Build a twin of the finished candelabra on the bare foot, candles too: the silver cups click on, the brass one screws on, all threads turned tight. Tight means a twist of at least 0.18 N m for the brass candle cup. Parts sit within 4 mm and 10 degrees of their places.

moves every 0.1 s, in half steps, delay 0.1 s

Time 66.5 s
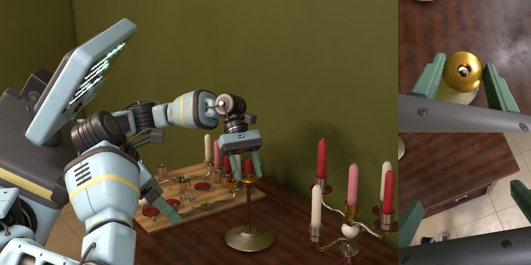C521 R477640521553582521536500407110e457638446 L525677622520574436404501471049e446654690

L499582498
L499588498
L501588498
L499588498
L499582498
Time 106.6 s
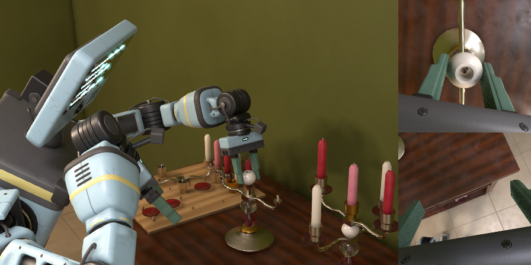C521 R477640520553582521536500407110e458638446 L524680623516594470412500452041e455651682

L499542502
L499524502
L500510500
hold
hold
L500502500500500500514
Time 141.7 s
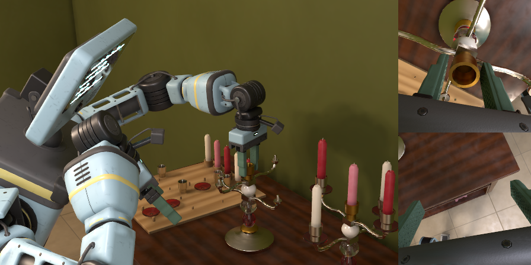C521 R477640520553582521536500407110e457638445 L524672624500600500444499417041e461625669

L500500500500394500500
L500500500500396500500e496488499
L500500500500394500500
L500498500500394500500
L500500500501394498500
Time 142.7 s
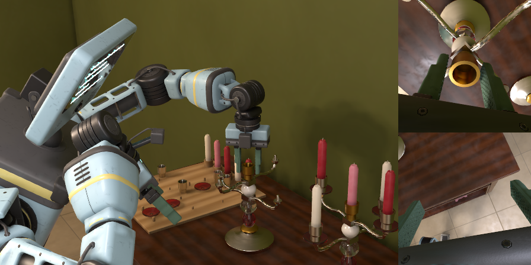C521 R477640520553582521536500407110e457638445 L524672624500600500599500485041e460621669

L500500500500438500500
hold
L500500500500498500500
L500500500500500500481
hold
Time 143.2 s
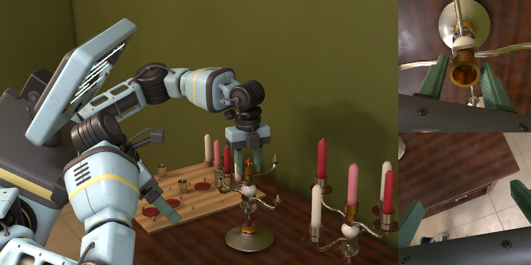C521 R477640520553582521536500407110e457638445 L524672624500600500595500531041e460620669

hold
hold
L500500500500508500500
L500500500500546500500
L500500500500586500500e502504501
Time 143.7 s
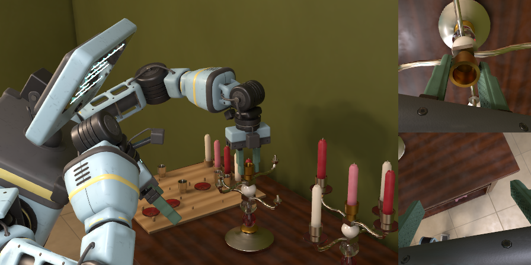C521 R477640520553582521536500407110e457638445 L524672624500600500596500529033e460620669

L500500500500604500500
L500500500500606500500
L500500500500606500500
L500500500499608502500
L500500500499608502500
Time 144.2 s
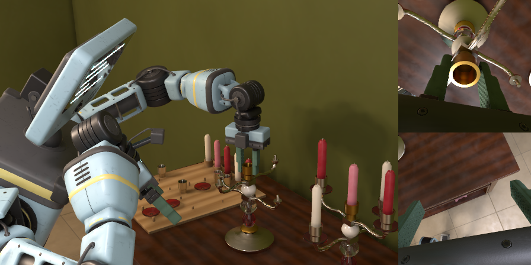C521 R477640520553582521536500407110e457638445 L524672624501600499581499442033e460622669

L500500500500608500500e502506501
L500500500500608500500
L500500500502608501500
L500500500502608501500
L500500500502606501500
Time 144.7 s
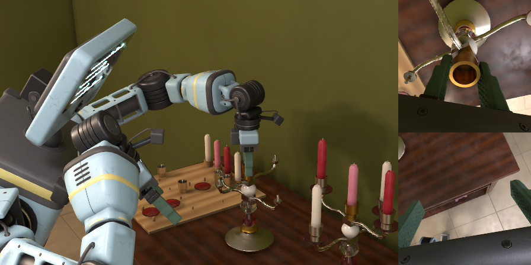C521 R477640520553582521536500407110e457638445 L524672624500600499492499400033e461625670

L500500500502606501500e503500497
L500500500502608501500
L501500498500608500500
L501500498500608500500
L501500498500608500500
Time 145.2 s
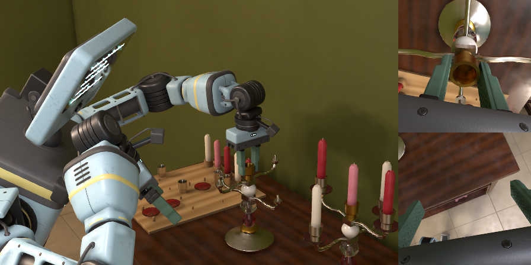C521 R477640521553582521536500407110e457638445 L524672624500600500407500464033e462628670

L501500498500608500500
L500500500499608502500e500504500
L500500500499606502500
L501500498499608502500
L501500498501608502500
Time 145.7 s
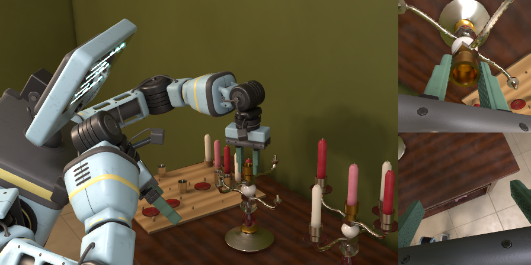C521 R477640520553582521536500407110e457638445 L524672624500600500415500552033e462629670

L500500500501608502500e501500498
L500500500502608501500
L500500500502608501500
L500500500502600501500
L500500500502562501500
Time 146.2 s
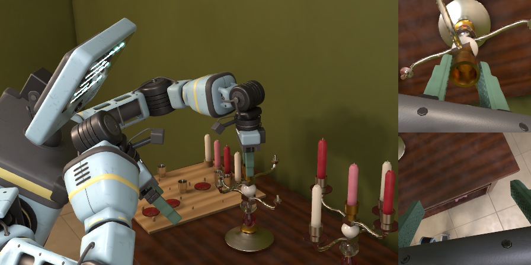C521 R477640520553582521536500407110e457637445 L524672624501600499500501600033e462630670

L500500500502522501500
hold
hold
L500500500502500501510
L500500500502500501508
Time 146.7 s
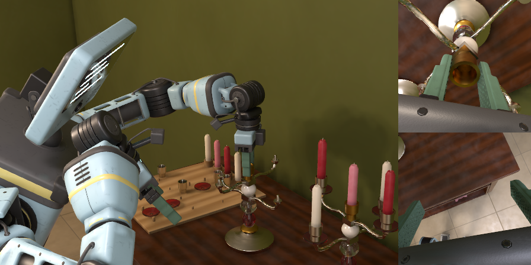C521 R477640520553582521536500407110e457637445 L524672624501600499528500596033e462631670

hold
hold
L500500500500492500500
L500500500500454500500
L500500500500412500500e498492499
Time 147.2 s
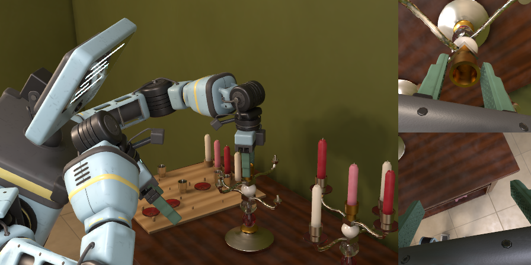C521 R477640520553582521536500407110e457637445 L524672624500600500526500597041e463631670

L500500500500394500500
L500500500500390500500
L500500500500390500500
L500500500501392498500e495490503
L498500499501392498500
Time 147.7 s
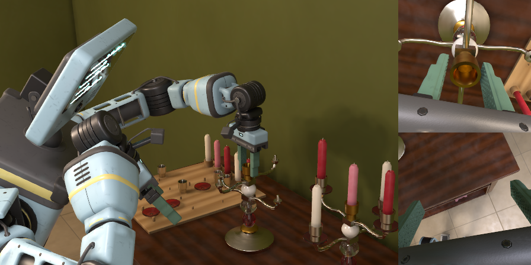C521 R477640520553582521536500407110e457638445 L524672624500600500436500577041e462630670

L498500499500390500500
L500500500500390500500
L502500501500390500500
L500500500499390498500e498490501
L500500500501390498500
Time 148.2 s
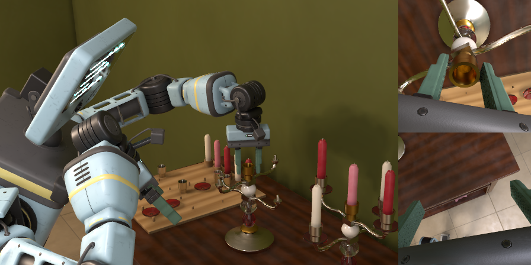C521 R477640520553582521536500407110e457638445 L524672624499600500401499485041e462628670

L500498500500390500500
L500500500500390500500
L500502500500390500500e496488501
L500500500500392500500
L500498500501390498500
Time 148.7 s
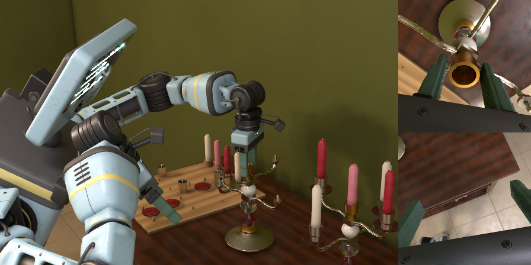C521 R477640520553582521536500407110e457638445 L524673624500600499463499407041e461626670

L500500500501390498500
L500500500500392500500
L500500500500392500500e497486497
L500500500500390500500
L500500500500390500500
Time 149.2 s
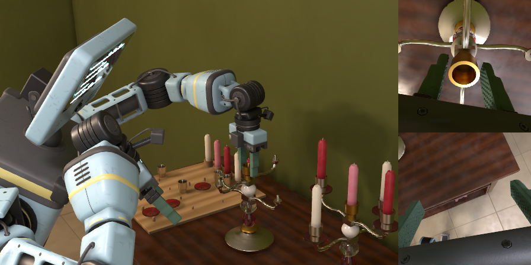C521 R477640520553582521536500407110e457638445 L524672624500600500561499421041e461623669

L500500500500392500500
L500500500501392498500
L500500500501390498500e497484497
L500500500500398500500
L500500500500436500500
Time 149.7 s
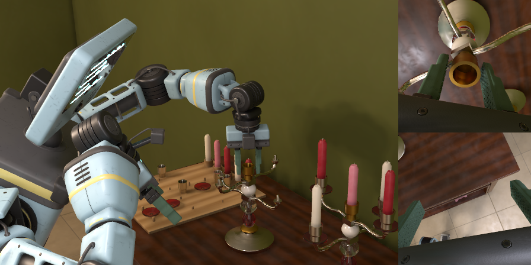C521 R477640520553582521536500407110e457638445 L524673624501600500599499513041e460620669

L500500500500478500500
hold
L500500500500500500481
hold
hold
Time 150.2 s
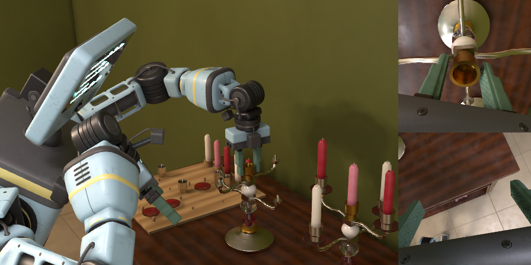C521 R477640520553582521536500407110e457637445 L524672624501600500591499541033e460619669

hold
L500500500500508500500
L500500500500546500500
L500500500499586502500
L500500500499604502500
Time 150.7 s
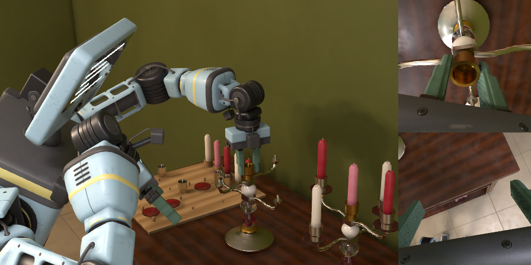C521 R477640520553582521536500407110e457637445 L524672624501600500597499526032e460620669

L500500500499608502500
L500502500499606502500e499506502
L500502500499608502500
L500502500502608501500
L500502500502608501500
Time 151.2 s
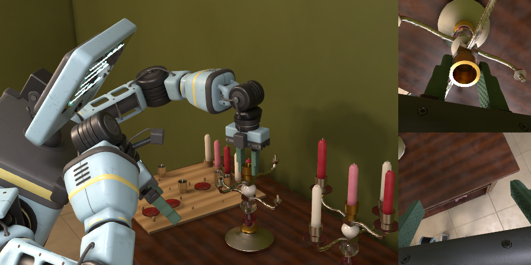C521 R477640520553582521536500407110e457638445 L524672624501600499574499433032e460623670

L500502500502606501500
L500502500502606501500
L500502500502608501500e502506499
L500502500502608501500
L501502498502608501500
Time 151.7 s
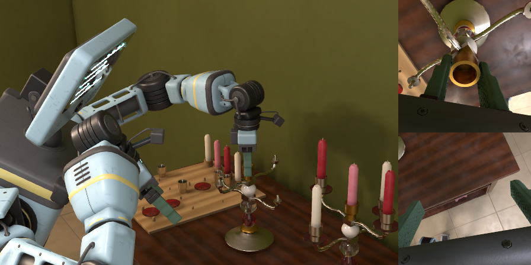C521 R477640520553582521536500407110e457638445 L524672624500600499482499402032e461626670

L501502498502608501500
L501502498500608500500e503500497
L501502498500608500500
L501502498500608500500
L501502498500608500500
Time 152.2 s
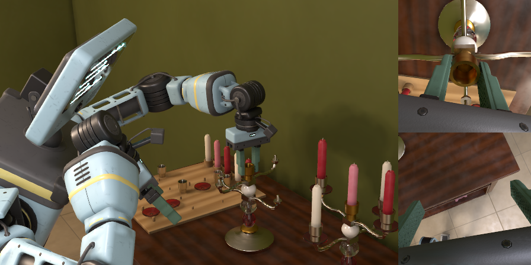C521 R477640520553582521536500407110e457638445 L524672624500600499407499464032e462627670

L501502498500608500500
L501502498500608500500
L501502498500608500500
L499502498500606500500e499504502
L499502498500608500500
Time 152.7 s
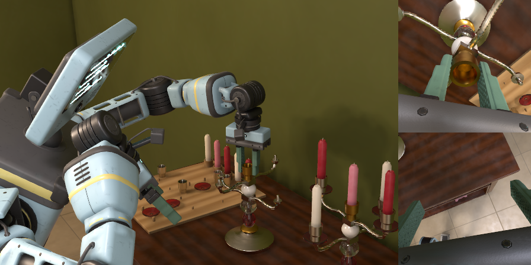C521 R477640520553582521536500407110e457638445 L524672624500600500421500561032e462630670

L499502498499608502500
L499502498499608502500
L498502499500600500500e499502502
L498502499500562500500
L498502499500522500500
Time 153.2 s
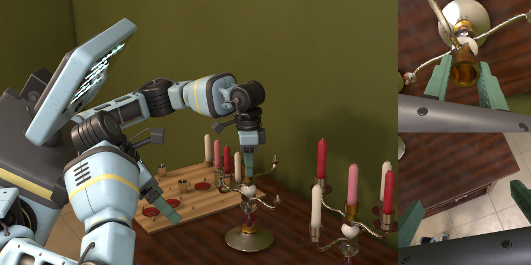C521 R477640520553582521536500407110e457638445 L524672624500600500509500600032e462631670

hold
hold
L498502499502500501510
L498502499502500501509
hold
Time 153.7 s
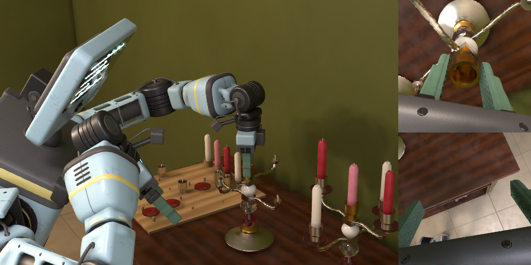C521 R477640520553582521536500407110e457638445 L524673624500600500519500598042e462631670

hold
L500500500500492500500
L500500500498454499500
L500500500498414499500
L500500500500396500500
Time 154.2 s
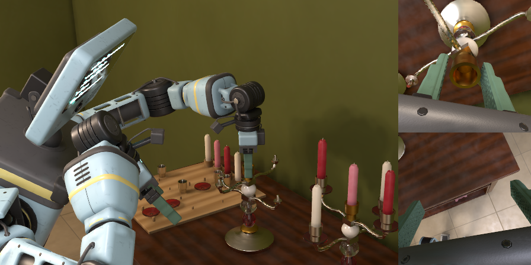C521 R477640520553582521536500407110e457638445 L524673624500600500495500600041e462631670

L500500500500394500500e498490499
L500498500500392500500
L500498500500392500500
L500502500500392500500
L500500500500392500500
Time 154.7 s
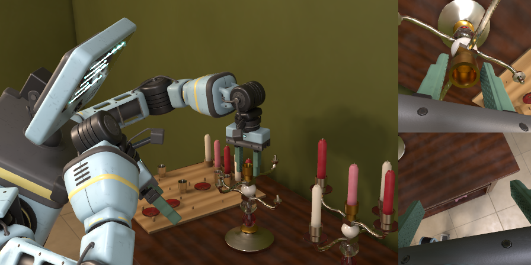C521 R477640520553582521536500407110e457637445 L524673624500600500408500539041e462629670

L500500500501392498500e498488499
L500500500501394498500
L500500500500394500500
L500500500500392500500
L500500500500392500500
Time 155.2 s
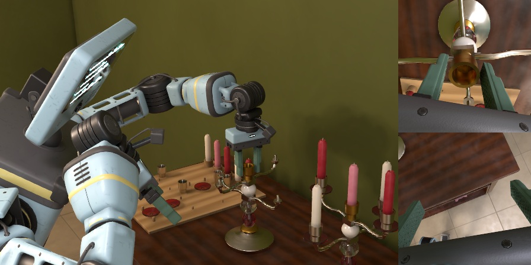C521 R477640520553582521536500407110e457638445 L524673624500600499413499450041e462628670

L500500500501392498500e496488501
L500500500501392498500
L500498500500392500500
L500498500498392499500
L500500500500392500500e496486499
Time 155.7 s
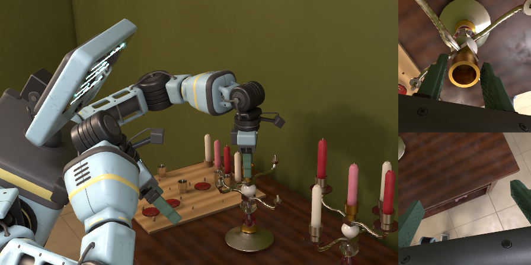C521 R477640520553582521536500407110e457638445 L524673624500600499498499400041e461625670

L500502500500394500500
L501500498500392500500
L500500500500392500500
L502500501500394500500
L500500500500394500500
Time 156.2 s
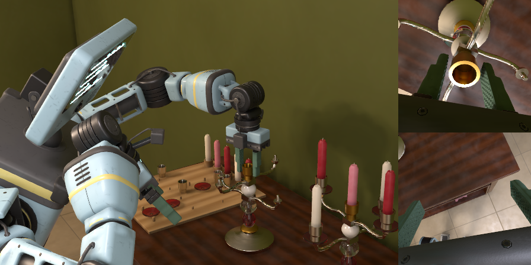C521 R477640520553582521536500407110e457638445 L524673624500600499584499446041e461623670

L500500500500392500500e497486497
L500500500500392500500
L500498500500400500500
L500500500500438500500
L500500500
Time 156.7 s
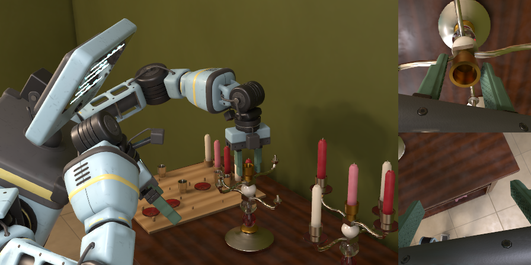C521 R477640520553582521536500407110e457638445 L524673624501600500592500539041e460620669

L500500500500496500500
L500500500500500500481
hold
hold
hold
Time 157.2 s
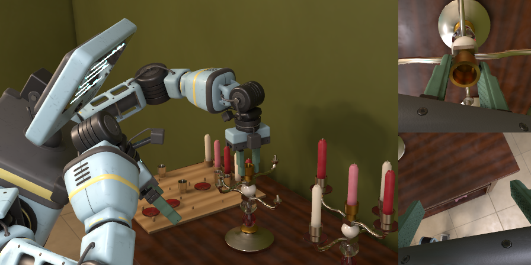C521 R477640520553582521536500407110e457638445 L524673624501600500591500541032e460620669

L500500500500508500500
L500500500500546500500
L500500500500586500500
L500500500500606500500e501508502
L500500500500608500500
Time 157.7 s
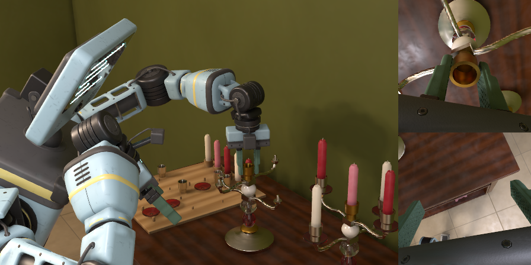C521 R477640520553582521536500407110e457638445 L524673624501600499600499498032e460621669

L500500500500610500500
L500500500502608501500
L500500500502608501500e502504499
L500500500500610500500
L500500500500610500500
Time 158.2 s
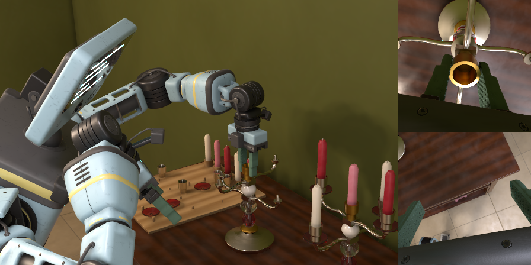C521 R477640520553582521536500407110e457638445 L524673624501600499549499413032e461624670

L500500500502608501500
L500500500502610501500
L500500500502610501500
L501500498502610501500e503504497
L501500498502610501500
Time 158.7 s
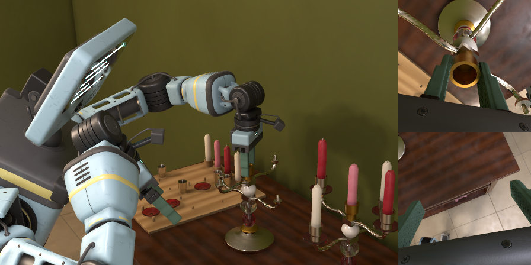C521 R477640520553582521536500407110e457638445 L524673624500600499450499413032e461627670

L501500498500608500500
L501500498500610500500
L501500498500610500500e500502500
L501500498500610500500
L501500498500608500500
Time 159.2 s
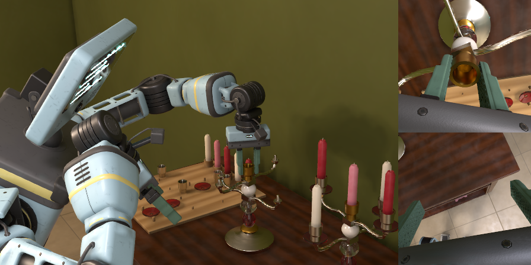C521 R477640521553582521536500407110e457638445 L524673624500600499400500499032e462628670

L501500498500610500500
L499500498500610500500
L499500498500608500500e502502499
L499500498502594501500
L499500498502580501500
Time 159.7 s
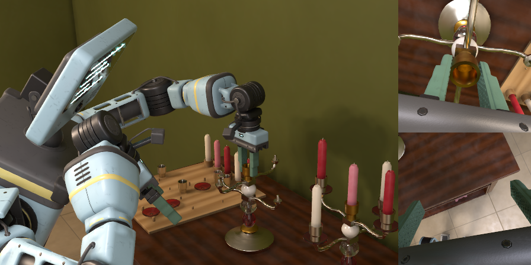C521 R477640521553582521536500407110e457638445 L524673624500600500446501584032e462630670

L498500499501564502500
L498500499502548501500
L498500499502528501500
hold
hold
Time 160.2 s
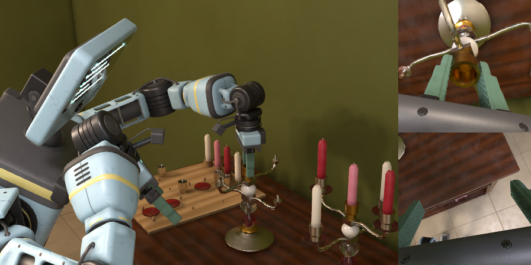C521 R477640520553582521536500407110e457638445 L524673624500600500487501599032e462631670

L498500499502502501518
hold
hold
hold
hold
L500488500
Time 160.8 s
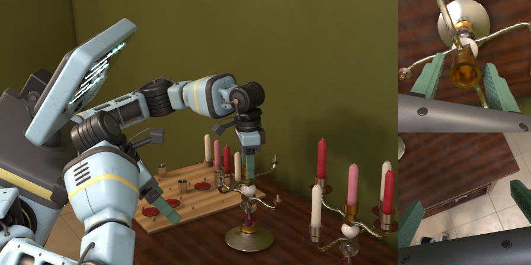C521 R477640520553582521536500407110e457638445 L524673624500600500488500599050e462631670

L499472502500500500519
L492448506499498504500
L481434515498496506500e489466503
L462448531497494510500e473464523
L443476546496492515500e461476543
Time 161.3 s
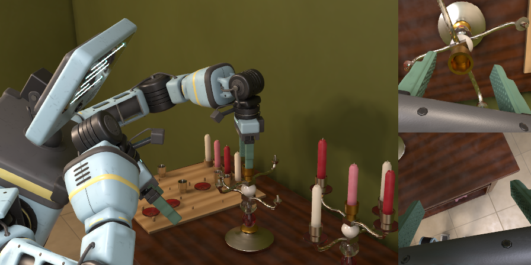C521 R477640520553582521536500407110e457638445 L522663626498600500487500599069e461626670

L435518554496490515500
L437550555496490513500
L434566556496492515500
L435564554496492515500
L433564554496492513500
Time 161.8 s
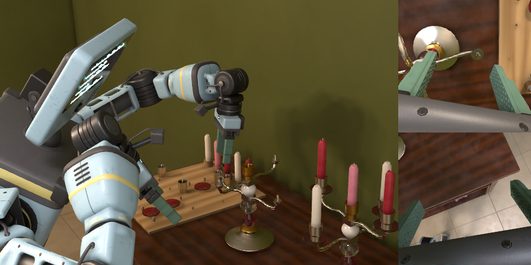C521 R477640520553582521536500407110e457638445 L505669640485599495478501598069e450628685

L435562554496492513500
L435562554496492513500
L435562554496492513500
L435564554496492513500e444524538
L435564554498492514500e441520531
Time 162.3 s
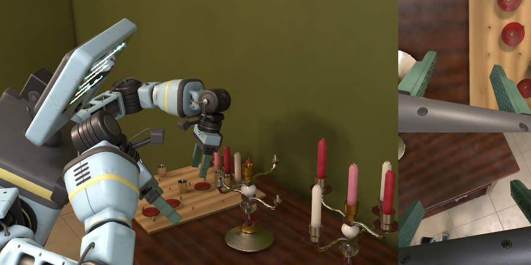C521 R477640520553582521536500407110e457638445 L487686655474596490471502596069e434639699

L437562555496492513500
L437560553496492513500
L441556548496494513500
L446550543497494512500
L462536531500496508500
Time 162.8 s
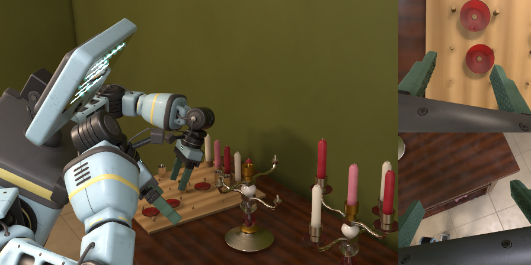C521 R477640520553582521536500407110e457638445 L470703670463591485464501593069e418645706

L478522519501498504500
L491510510
hold
hold
hold
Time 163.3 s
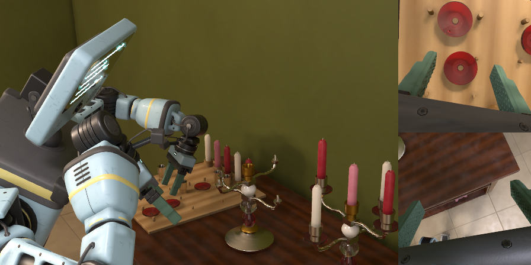C521 R477640520553582521536500407110e457638445 L464709675459590484462499592069e414646707

L500508500
L502518501
L501534502
L501546502
L500546500
L500538500
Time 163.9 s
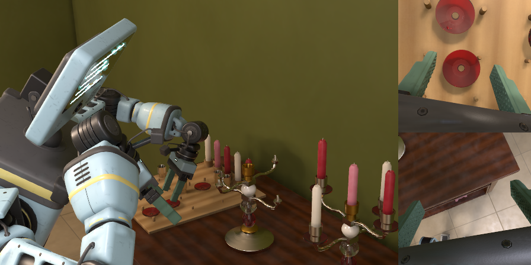C521 R477640520553582521536500407110e457638445 L464715675459590484462499592069e415648707

L500528500
L500518500
L500508500
hold
L500500500
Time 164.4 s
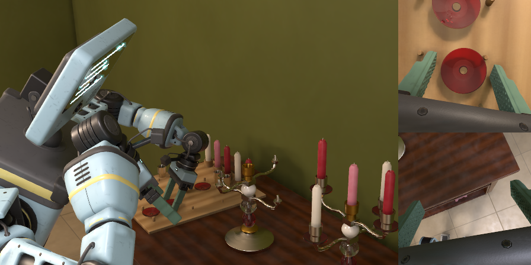C521 R477640520553582521536500407110e457638445 L465722675459590484462500592069e416649706

L500500500500500500478
hold
hold
hold
hold
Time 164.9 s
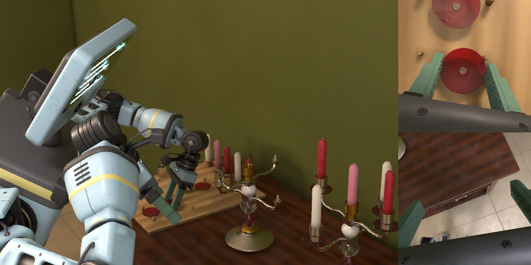C521 R477640520553582521536500407110e457638445 L464722675459590484462500592052e416649706

L500500500500500500493
L500500500500500500504
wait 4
L500486500
L500470500500498500500
L501444498498494499500
L501420498500490500500
L503404497500486500500
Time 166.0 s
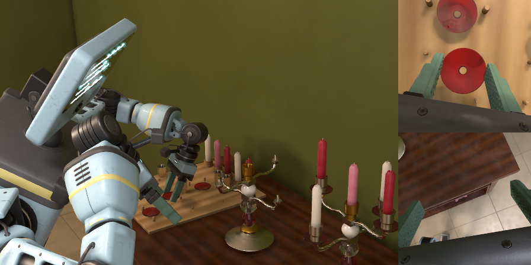C521 R477640520553582521536500407110e457638445 L465710675461590482458500591052e413647707

L506396493499484502500e493478504
L519398483499484502500e513476497
L536406469499484502500e533476493
L555424453500482500500e552478484
L570438443500480500500e567476475
